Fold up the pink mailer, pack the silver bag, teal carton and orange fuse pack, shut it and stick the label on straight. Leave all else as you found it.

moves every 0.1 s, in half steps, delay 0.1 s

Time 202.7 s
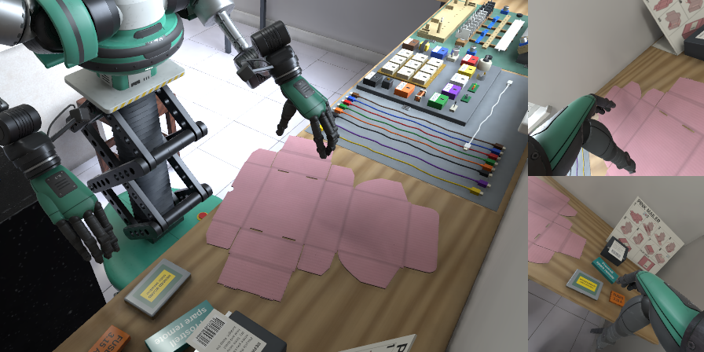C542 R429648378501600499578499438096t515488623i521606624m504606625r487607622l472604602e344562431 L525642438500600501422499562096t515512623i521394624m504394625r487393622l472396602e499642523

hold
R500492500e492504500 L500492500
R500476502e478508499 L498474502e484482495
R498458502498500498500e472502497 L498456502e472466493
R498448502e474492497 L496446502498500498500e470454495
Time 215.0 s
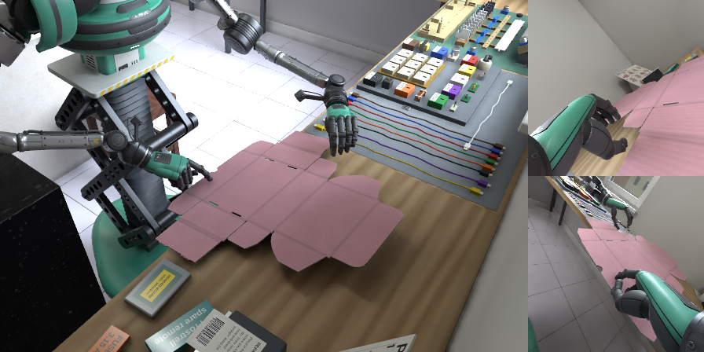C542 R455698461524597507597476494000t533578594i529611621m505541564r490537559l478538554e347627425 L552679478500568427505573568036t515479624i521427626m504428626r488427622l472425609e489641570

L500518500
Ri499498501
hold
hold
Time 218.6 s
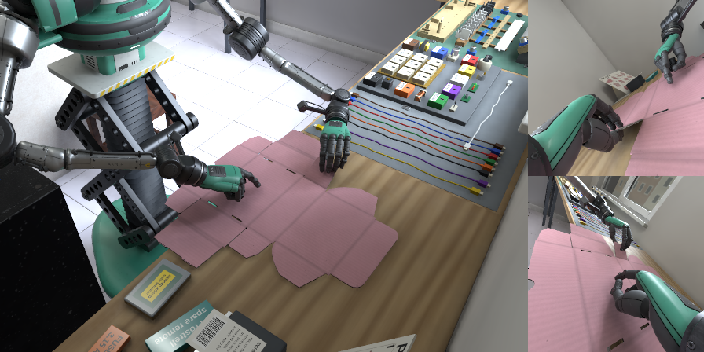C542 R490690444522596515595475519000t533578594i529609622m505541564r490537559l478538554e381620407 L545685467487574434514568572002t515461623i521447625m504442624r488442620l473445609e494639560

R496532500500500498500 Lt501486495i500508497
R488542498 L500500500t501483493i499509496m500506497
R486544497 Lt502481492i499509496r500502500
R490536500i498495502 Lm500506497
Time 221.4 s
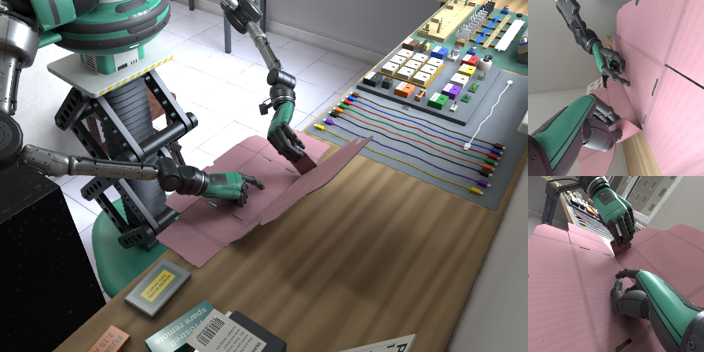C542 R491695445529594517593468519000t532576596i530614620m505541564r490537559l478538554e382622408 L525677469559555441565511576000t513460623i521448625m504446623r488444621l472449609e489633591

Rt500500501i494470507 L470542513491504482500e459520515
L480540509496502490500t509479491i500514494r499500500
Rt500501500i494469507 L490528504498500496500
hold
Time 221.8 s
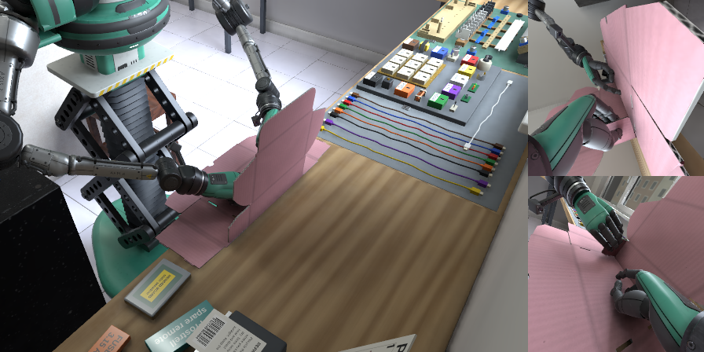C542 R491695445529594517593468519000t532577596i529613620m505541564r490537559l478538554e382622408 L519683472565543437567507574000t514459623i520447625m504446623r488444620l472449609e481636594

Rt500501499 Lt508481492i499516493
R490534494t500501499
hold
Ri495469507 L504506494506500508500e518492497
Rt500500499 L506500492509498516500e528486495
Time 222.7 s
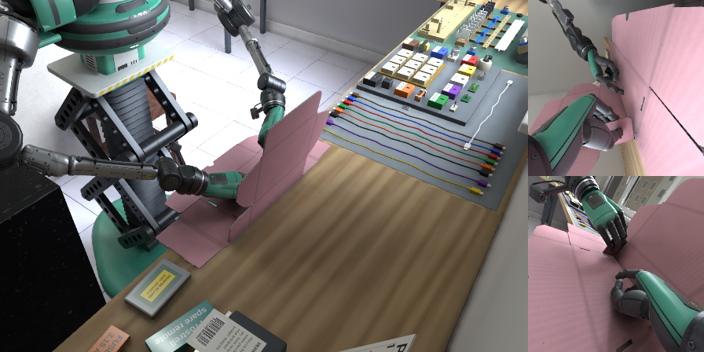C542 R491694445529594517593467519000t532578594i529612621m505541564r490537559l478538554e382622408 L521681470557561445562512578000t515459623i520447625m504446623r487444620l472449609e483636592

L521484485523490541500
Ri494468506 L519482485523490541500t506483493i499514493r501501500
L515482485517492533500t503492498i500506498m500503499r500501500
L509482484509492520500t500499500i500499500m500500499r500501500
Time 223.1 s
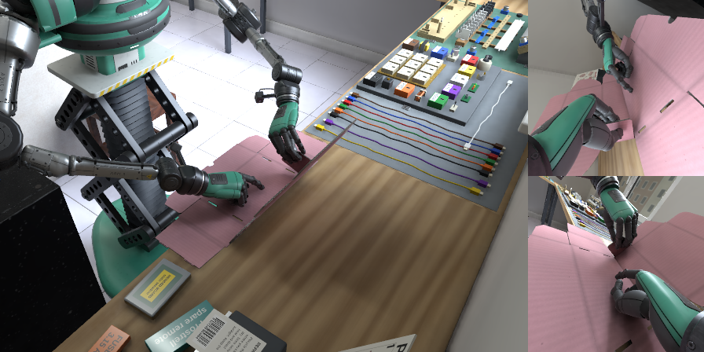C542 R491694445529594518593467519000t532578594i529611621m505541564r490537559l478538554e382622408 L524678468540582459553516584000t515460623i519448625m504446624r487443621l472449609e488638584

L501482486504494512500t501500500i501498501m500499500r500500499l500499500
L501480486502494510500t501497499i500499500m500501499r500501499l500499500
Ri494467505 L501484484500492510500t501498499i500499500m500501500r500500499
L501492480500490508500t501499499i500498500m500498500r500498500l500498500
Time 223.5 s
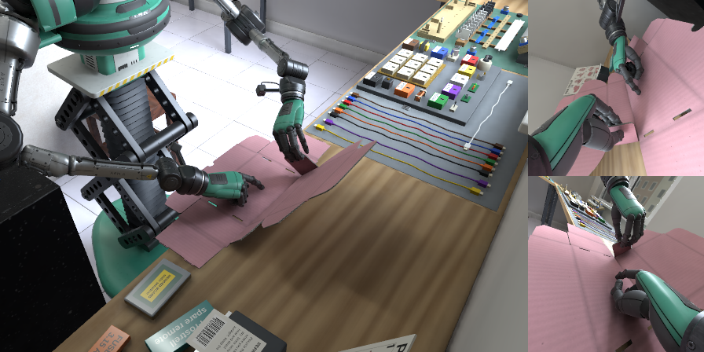C542 R491694445530594518593467519000t532578594i529611621m505541564r490537559l478538554e382622408 L524674466534587464547518587002t514463624i520446625m504445624r487442621l472448609e490638580

L501496478500490508500t501506499i500489500m500491500r500492500l500490500
L501498478500490508500t501503499i501493500m500494501r500495500
L499500478500490510500t501506500i501493500m500493501r500494500l500488500
L501502478498488510500t501511500i501492500m500491501r500492501l499488500
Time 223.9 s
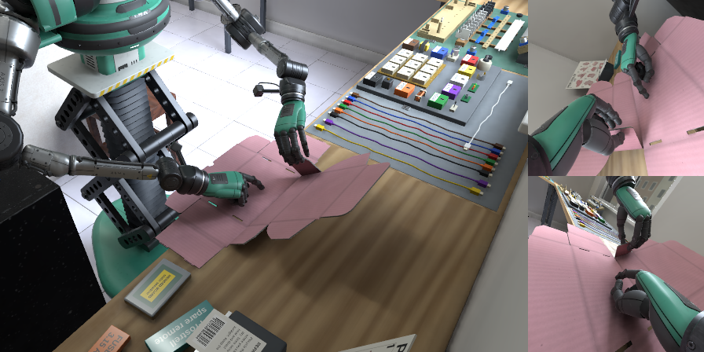C542 R491694445530594518593467519000t532578594i529610621m505541564r490537559l478538554e382622408 L524673462531589466539521590014t515468623i521439625m504438624r487436621l472440609e490639576

L501502476496488510500t501514500i500491500m500491501r500492501l500489500
L501502476496490510500t500507500i500498500m500499500r500500501l500498500
L501502474492490510500t500508500i500496500m500498500r500498500l501496500
Ri494469505 L503506474488488510500t501510500i500492500m500493500r500494500l501492500
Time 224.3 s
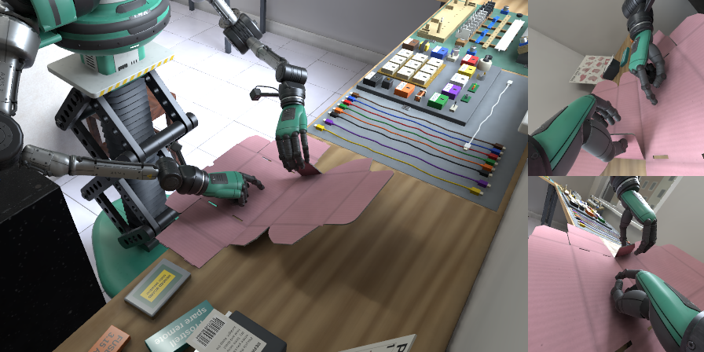C542 R491694445529594518593467519000t532578594i529610621m505541564r490537559l478538554e382622408 L524673458527590465530526592033t515480624i521432625m504432625r487431622l472430609e489641572

L503506474484486509500t501510499
L505506474484486507500t501505500i500497500m500497500r500497500l500497500
L505508474484488507500t500506500i500495500m500495500r500495500l500495500
L509512474484488507500t500506500i500494500m500494500r500493500l500494500
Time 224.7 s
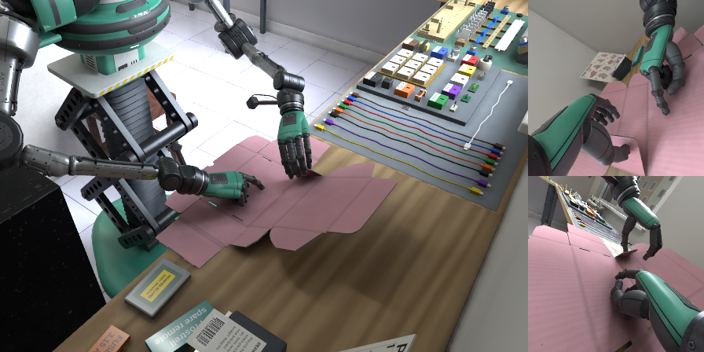C542 R491694445529594518593467519000t532578594i529611621m505541564r490537559l478538554e382622408 L524674452525587458519538590050t516490623i521425625m504425625r487424622l473422609e485644569

L511514474484488505500t500505500
L511514474484490503500
Ri494469506 L508496500494494506500t500499501
L503472538512500508500t500497501
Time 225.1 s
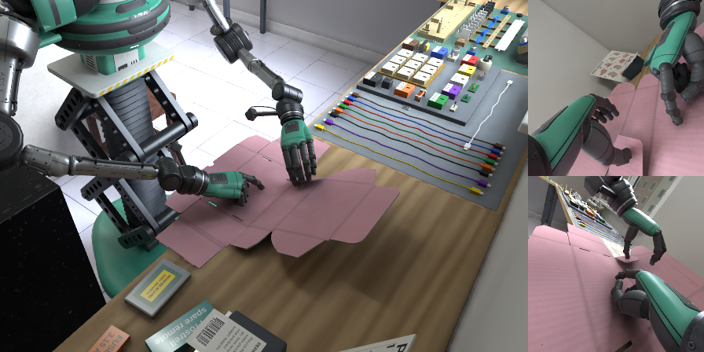C542 R491694445529594518593467519000t532578594i529611621m505541564r490537559l478538554e382622408 L526676447525583450510549587062t515496623i521419625m504419625r487417622l473416609e481646566

L490464562522502509500t500496501
Ri494469506 L474472567522500511500t500495500e496492550
R490518494495498516500 L460486565517498515500e482494551
R494494494495494516500 L452498560513498517500t500497500e476494553
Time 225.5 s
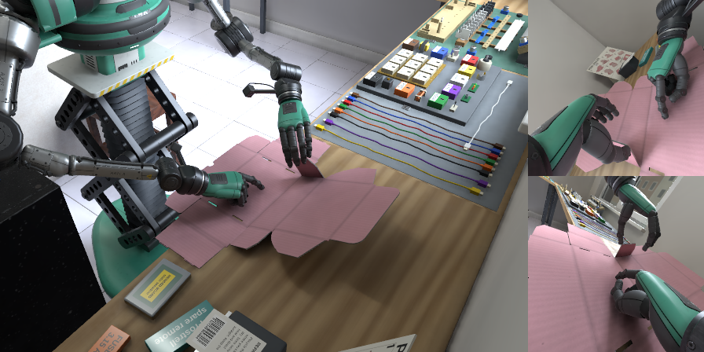C542 R491694445529594518593468520000t532578594i528611621m505541564r490537559l478538554e382622408 L521669461519590461507538592058t515491624i521418625m504418625r487417622l473416609e482645574

R500488494493490514500 L456504548510498512500t500498500e478494545
R500500494494486510500 L467504535508498508500
R498508492496482508500i499484501 L475502525506498506500
R496510488496482506500i499488500e541452479 L477502521504498506500
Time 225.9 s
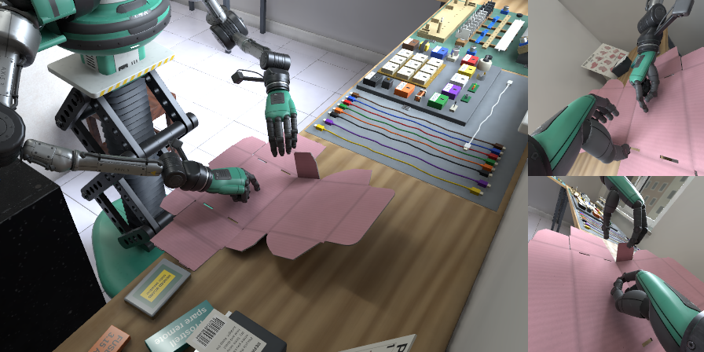C542 R492691445525595518591471528000t532578594i524595626m505541564r490537559l478538554e386616404 L513670470512594467503533594055t515489624i521418625m504418625r487417622l473416609e477644584

R499510486494484504500i500490500e530470489 L477504521504500506500
R503510486494478502500i500492500e510506504 L471504527506498508500
R509510482494468500500i501497501 L461504539508498510500
R511510480494462498500i500499501 L454506544508498512500
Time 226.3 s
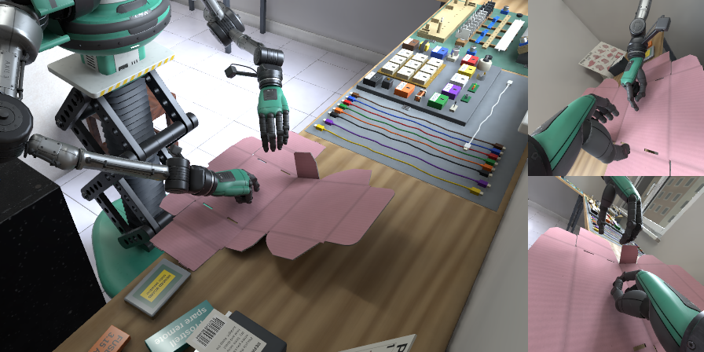C542 R493691442523596518586471543000t532578594i526593625m505541564r490537559l478538554e391610402 L506670476507595470500530595055t515489624i521418625m504418625r487417622l473416609e474643589

R515510481494458496500i500501500 L461506539508498510500
R521510483494454494500 L473504529506498508500
R523512483494454494500i499500500 L487502516
R519520485494460494500i499503500
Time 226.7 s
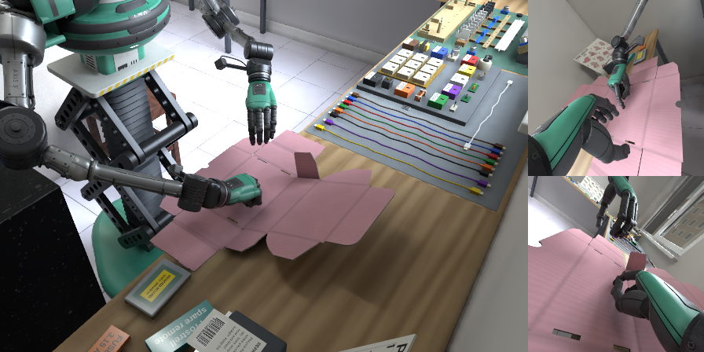C542 R496691438522595522567469568000t532578594i528597625m505541564r490537559l478538554e395619407 L498671484502597474496526597055t515489624i521418625m504418625r487417622l473416609e470640596

R507540484496476496500i499504500
R494554488i499503499
R492548494
Ri498492503
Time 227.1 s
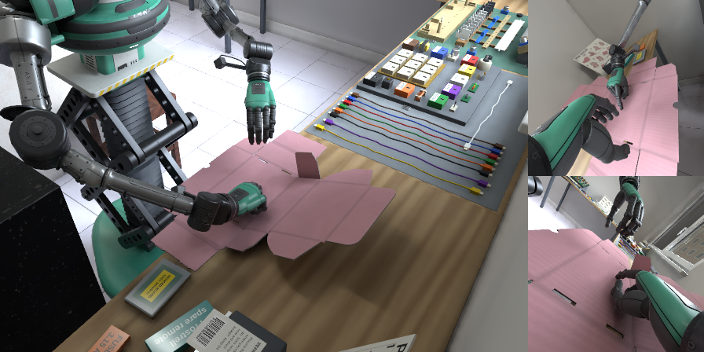C542 R498695435523594526554466577000t532578594i529612621m505541564r490537559l478538554e402623412 L498671484501597474496526597055t515489624i521418625m504418625r487417622l473416609e470640597

R498532506i498491504
Rt501497504i498491504
Ri498490504
Rt501496505i498488505
L506502498
Rt501495506i498487505
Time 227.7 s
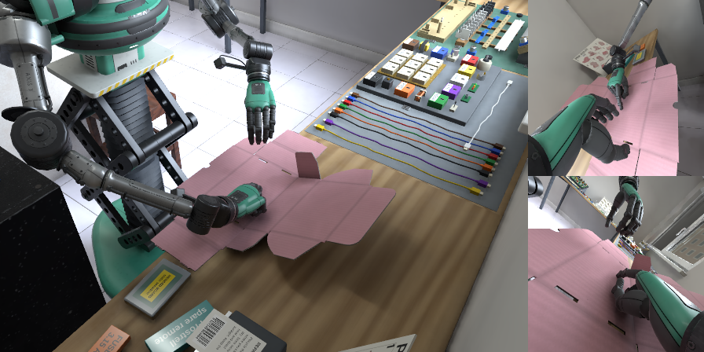C542 R498695435523593527554464576000t532580592i529615619m505541564r490537559l478538554e402624413 L498671484501597474496526597055t515489624i521418625m504418625r487417622l473416609e470640597

Ri497486505
Rt501495506i497485505
Rt501495506i497485505
Rt501495506i497484505
Rt501495505 Lt508495501i500494500m500498500
Rt501494505i497484506 Lt534479498i501481498m500485502r500493500l499498499
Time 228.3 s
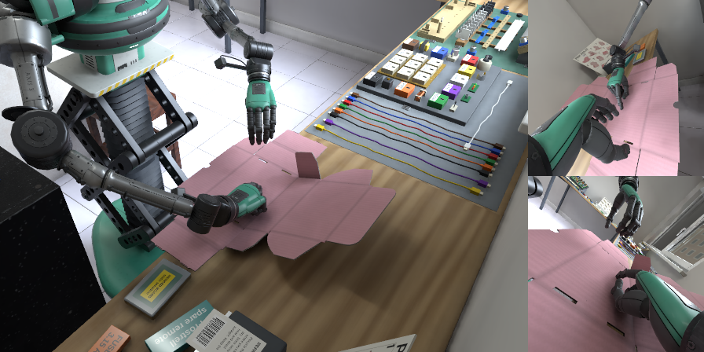C542 R498695435523593527554464576000t533579594i529613620m505541564r490537559l478538554e402624413 L498671484501597474496526597055t515489624i521418625m504418625r487417622l473416609e470640597

Lt552455484i504456487m500461499r499474498l497493498
Ri497483506 Lt547436466i505451478m501442486r497454488l492476490
Lt514429454i504460475m501450481r496450479l490470483
Lt491447463r497464478l491470479
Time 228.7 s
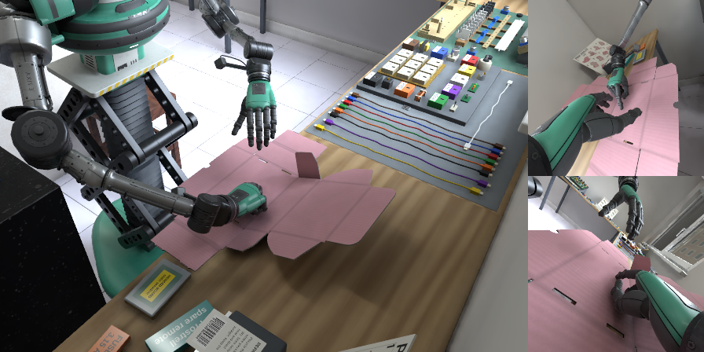C542 R498695435523593528554464576000t533578595i529612621m505541564r490537559l478538554e403624413 L498671484501597474496526597052t573439604i525371611m504370621r485383617l468401605e470640597

Lt489473480i501492492m500490492r498485489
Lt491491495i501500500m500501500r499494494l498493493
Rt501496504i497483505 Lt495504507i502508508m500534517r500512509l500502501
Lt488511514i502521518m500587506r504564520l503532517
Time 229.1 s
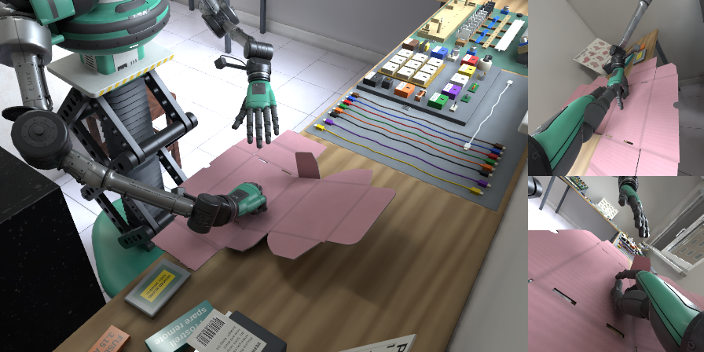C542 R498695435523593528554464576000t533578595i529611621m505541564r490537559l478538554e402624413 L498671484501597474496526597027t561400576i527359600m504355610r482358600l461379587e470640597

Lt481518516i502526519m501602464r507601490l513572506
Lt477517511i501520513m501570438r507588449l517579472
Ri497482505 Lt483512506i501511506l511553455
Lt490503499i500506503l506516463
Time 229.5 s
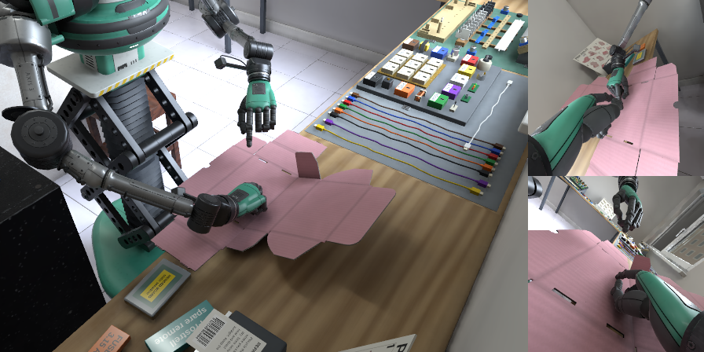C542 R498695435523593528554464576000t533578595i529611621m505541564r490537559l478538554e402624413 L498671484501597474496526597000t538417594i529385619m505460575r490463580l473459583e470640597

Lt496503501
Rt501497503i496482505 Lt499502500r500499495l501499495
L494506504502496500500i500501500l500499496
Ri496481504 L477512513506494500500r500500498l500500498
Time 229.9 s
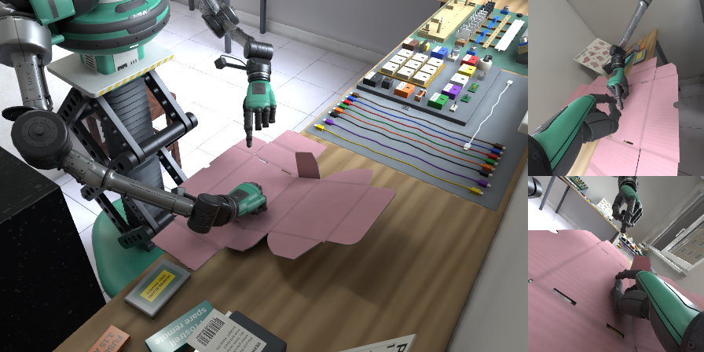C542 R498695435523593528554464576000t533577595i529611621m505541564r490537559l478538554e402624413 L498671484502597475496525597000t532421594i529390622m505460564r490463560l478463557e470640597

L459522525506494500500r500500499l500500498
L447532534504496500500
R496536502488502508500 L439540538500492500500e426486543
Ri497480505e504496498 L432544540496486500500e402480544
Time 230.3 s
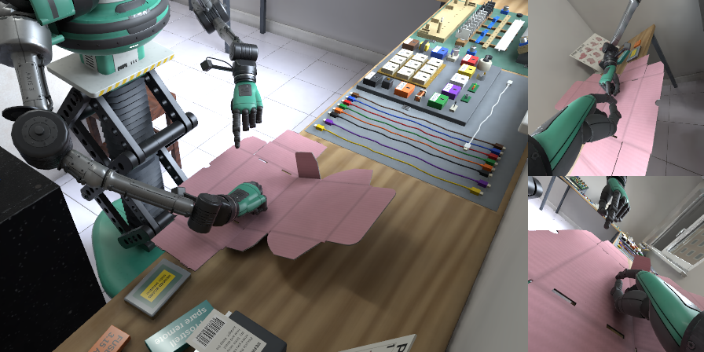C542 R498695436523593528554464576000t533577595i529610621m505541564r490537559l478538554e403624413 L490675489503597478493522597000t532422594i529390621m505460564r490463558l478463555e462639602

Rt501498503i497481505 L430546539494484500500e392470542
L430548539492484500500e393460536
L439558534490484500500
Rt500498502i496481506 L451570526486482499500
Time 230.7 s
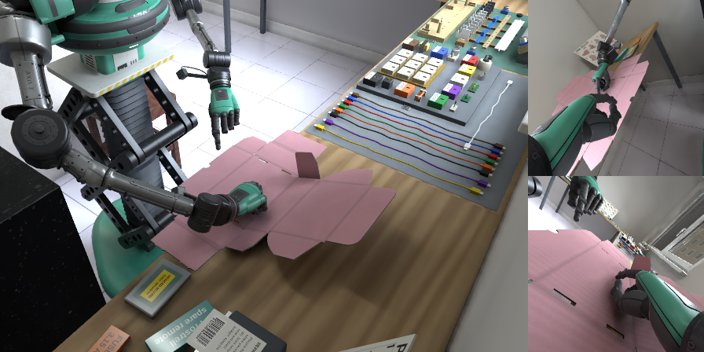C542 R498695436523593527554464576000t533578595i529611620m505541564r490537559l478538554e403623412 L473686498506596473481528594000t532422595i529390621m505460564r490463558l478463555e441632610

L480574505484484497500
Ri496479506 L511568484486486495500
L523524477496488500500
Ri497479506 L519470481506490504500
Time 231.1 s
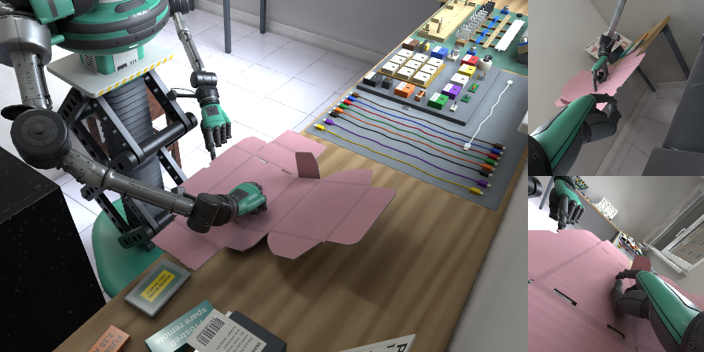C542 R498695436524593527554464576000t533578595i528611621m505541564r490537559l478538554e403623412 L470700498512593464471538588000t532422595i529390621m505460564r490463558l478463555e431631609

L519436483512492504500
L527430479514492505500i498496499
Ri498478506 L537434473516492507500
Rt501498501 L545440466516494507500i498491497
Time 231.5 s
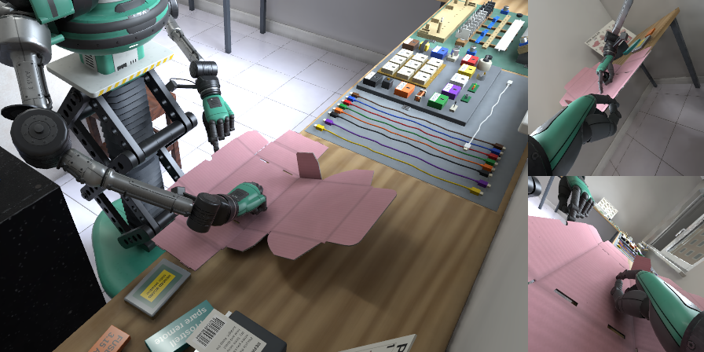C542 R498695436524593527554464576000t533578595i527611621m505541564r490537559l478538554e403623412 L473688495511596473466529589000t532422595i530401625m505460564r490463558l478463555e422633603

R494536502 L554454460516494507500i498488496e536556441
Ri500479505 L560472454516494507500i497487495e556562436
L564490452512496506500i497489496e561556432
Ri501479505 L562500454506498504500i497489495e564544442
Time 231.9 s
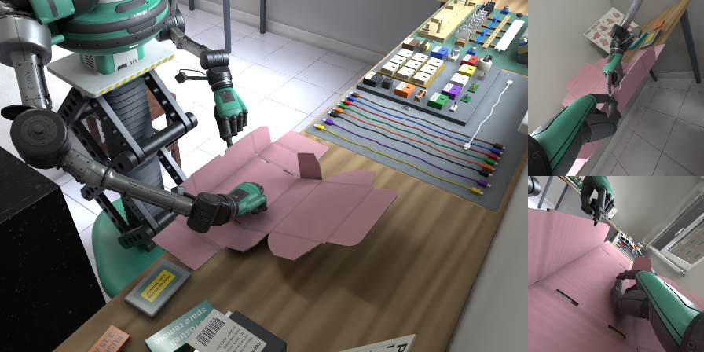C542 R498695436524593527554464576000t533577594i526611621m505541564r490537559l478538554e402623412 L482680488508598482463520591000t532422595i529394623m505460564r490463558l478463555e428643592

Ri501478505 L553514464502498500500e553528462
Rt499499502i501477505 L541518473498498498500i498489495
L506504500500500500500
L469484531506502502500i499493497
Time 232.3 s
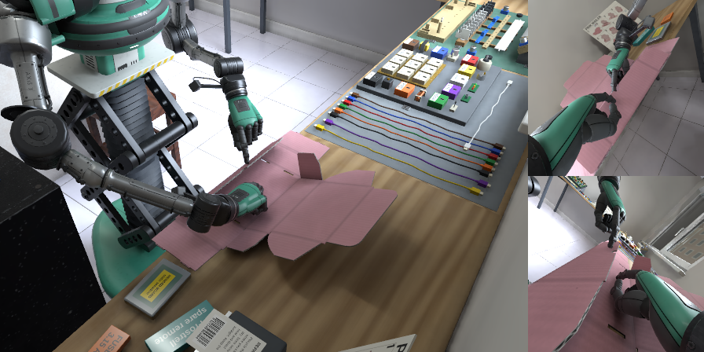C542 R498695435524593527555464576000t533578594i527611621m505541564r490537559l478538554e402623412 L491682482508598482463519591000t532422595i528386619m505460564r490463558l478463555e438649584

Ri501477506 L468484559508504502500i500498500
L495500580508506502500
Ri501476506 L523512589506506504500i500503502
L539516589504506502500i500502501
